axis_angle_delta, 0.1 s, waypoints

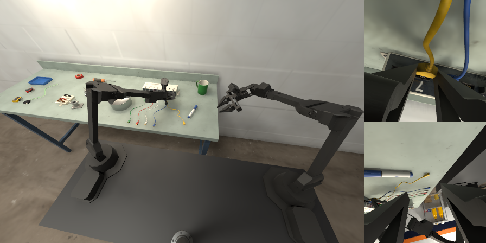R 422 -131 119, -23 75 -62, -95 -30 -1, 37. L 590 237 35, 78 -1 -63, 1 100 -1, 19. Camera -132 12 641, 62 10 -78, 16 -99 0

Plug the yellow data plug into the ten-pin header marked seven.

right position: 0.1 0.0 0.0; rotation: 0.10 -0.91 0.40 0.1; gripper: 3.7
left position: 0.5 0.1 0.0; gripper: 1.0
